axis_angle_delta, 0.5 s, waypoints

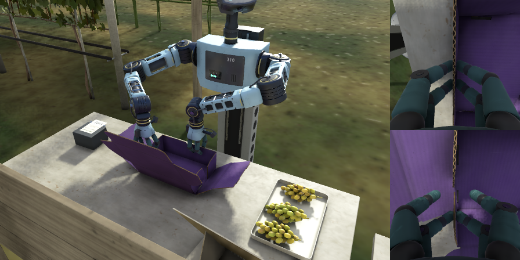R 515 -180 81, 1 0 -100, 2 100 0, 45, tips 18 -30 131, 19 31 131, -19 6 125, -19 -7 125. L 399 13 68, -6 0 -100, 100 0 -6, 0, tips 19 7 129, 19 -6 130, -19 -6 130, -19 6 131. Base. Camera 1341 543 856, -73 -42 -53, -49 87 -1

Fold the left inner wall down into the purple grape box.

right position: -2.6 0.1 -2.4; rotation: 0.06 1.00 0.02 0.6; gripper: 4.5; thumb: 0.0 0.0 0.0; index: 0.0 0.0 0.0; middle: 0.0 -1.4 -0.8; ring: 0.0 1.4 -0.8
left position: 0.1 0.1 -0.3; rotation: 0.39 0.79 -0.47 0.2; gripper: 0.1; thumb: 0.0 -2.2 -1.2; index: 0.0 3.6 -3.0; middle: 0.0 3.7 -3.1; ring: 0.0 -4.1 -3.5
base: 0.0 0.1 0.0
